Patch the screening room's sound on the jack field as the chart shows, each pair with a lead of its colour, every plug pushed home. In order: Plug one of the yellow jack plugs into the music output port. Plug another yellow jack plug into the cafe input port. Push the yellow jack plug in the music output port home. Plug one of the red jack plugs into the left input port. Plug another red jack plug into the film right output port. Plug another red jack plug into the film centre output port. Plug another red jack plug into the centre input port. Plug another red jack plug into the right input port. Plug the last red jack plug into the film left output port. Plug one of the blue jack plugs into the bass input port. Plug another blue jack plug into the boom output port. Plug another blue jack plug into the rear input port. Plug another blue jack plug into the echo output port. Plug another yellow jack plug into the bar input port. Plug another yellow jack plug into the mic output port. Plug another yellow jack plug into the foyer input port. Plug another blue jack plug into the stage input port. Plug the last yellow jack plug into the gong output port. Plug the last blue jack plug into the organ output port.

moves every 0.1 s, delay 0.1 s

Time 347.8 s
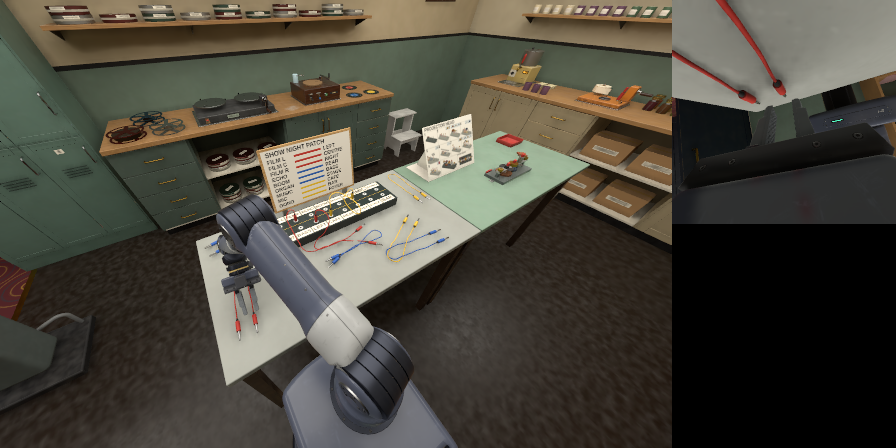C545 R432680323532562429591500541025e454579328 E469545

R505516494
R502509497
R501504499
hold
hold
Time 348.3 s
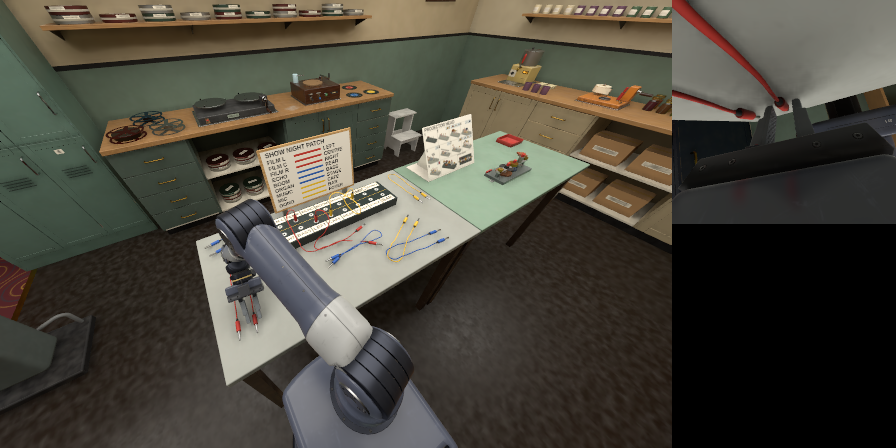C545 R433685321532562429591500541025e453581329 E469545

R501500500500500500475
hold
hold
hold
hold
hold
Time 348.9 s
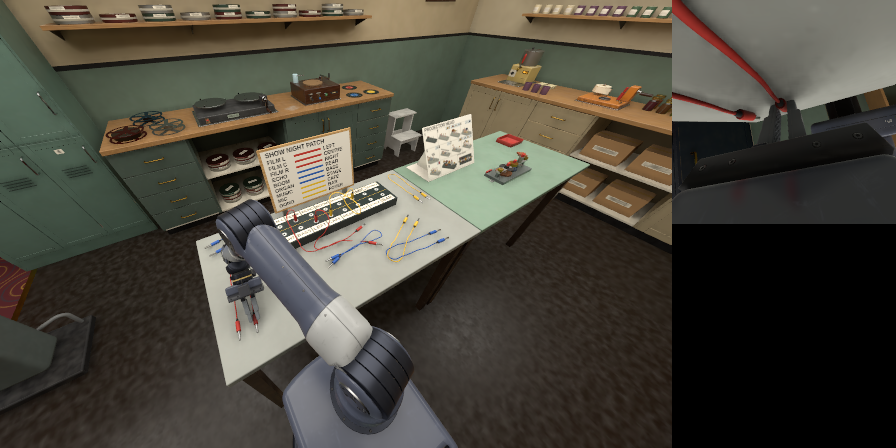C545 R433686321532562429591500541012e453582329 E469545

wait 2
R501492501
R500484503501499500500
R500476507506499500500
R500472512512499500500
R501473521521499500500
R503476531528500500500
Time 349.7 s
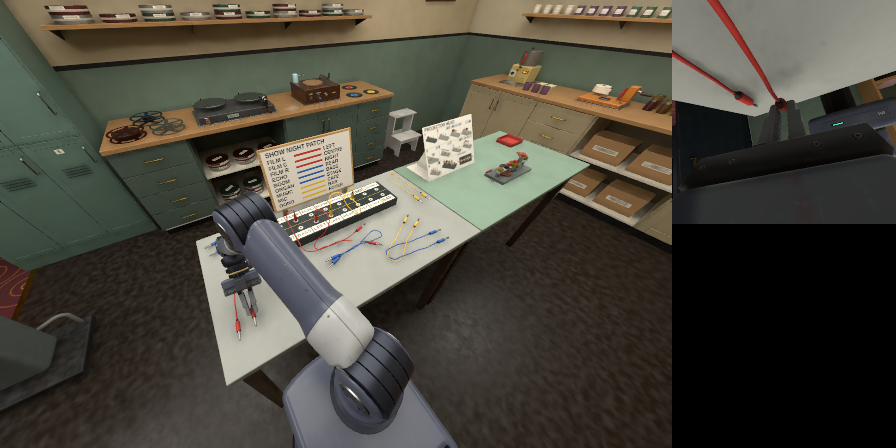C545 R432675326533571438591494542012e457568324 E469545

R504477542533501502500
R504480550534503504500
R504482556532504506500
R505484559530505506500
R505485562528506507500
